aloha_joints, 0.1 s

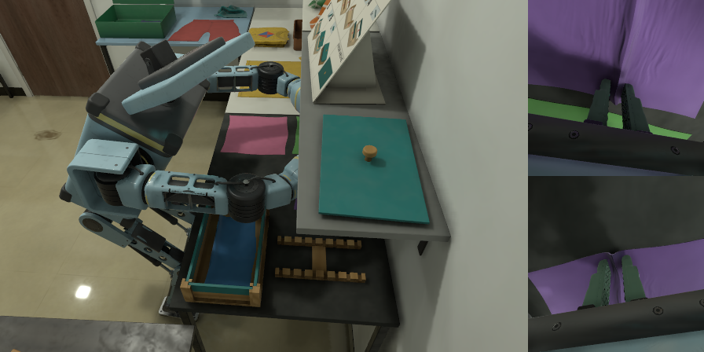R joints 121 6 -93 52 90 -86 -47, 644 -53 14, 0 0 -100, -100 -6 0, 16. L joints 119 24 -89 69 -94 88 -42, 633 163 14, 0 1 -100, -100 -5 0, 16. Torso joints 308. Base. Camera 558 -848 910, -12 71 -70, 99 14 -3
[2.074, 0.414, -1.556, 1.203, -1.641, 1.532, -0.728, 0.15, 2.107, 0.098, -1.623, 0.913, 1.569, -1.502, -0.817, 0.15, 0.308, 0.000, 0.000, 0.000]

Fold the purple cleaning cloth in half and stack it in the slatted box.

[2.069, 0.413, -1.558, 1.197, -1.643, 1.526, -0.732, 0.07, 2.100, 0.097, -1.621, 0.904, 1.572, -1.498, -0.825, 0.07, 0.307, 0.000, 0.000, 0.000]
